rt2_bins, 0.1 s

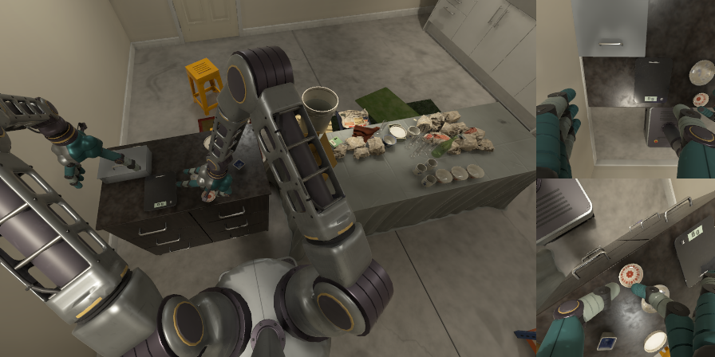R 608 141 98, 14 25 -96, 48 83 29, 23, tips 0 -27 232, 37 159 211, 0 24 234, -37 159 211. L 710 558 274, 0 0 -100, 0 -100 0, 202, tips 0 120 232, 37 -117 234, 0 -117 234, -37 -117 234. Camera 42 -11 1138, 48 -11 -87, -23 -97 0

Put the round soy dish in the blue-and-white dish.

0 128 128 119 128 128 128 225 128 128 128 128 128 128 128 128 128 128 128 128 128 128 128 128 128 128 0 128 128 128 128 128 128 128 128 128 128 128 128
